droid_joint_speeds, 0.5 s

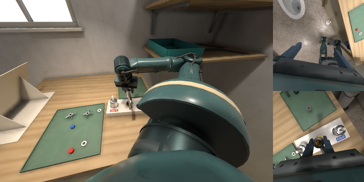R joints 82 92 -77 134 -109 102 109, 325 -432 974, 14 -38 -91, -94 -35 0, 32. L joints -6 124 38 118 -46 96 -136, 307 281 1163, 0 0 -100, 0 -100 0, 110. Torso joints 368. Base. Head -61 38. Camera 72 -75 1309, 39 -69 -61, -87 -49 0

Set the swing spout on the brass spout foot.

[-0.14, 0.00, -0.10, 0.00, -0.16, -0.17, 0.07, 1.00, 0.00, 0.00, 0.00, 0.00, 0.00, 0.00, 0.00, 0.00, 0.000, 0.000, 0.000, 0.000, 0.00, 0.00]
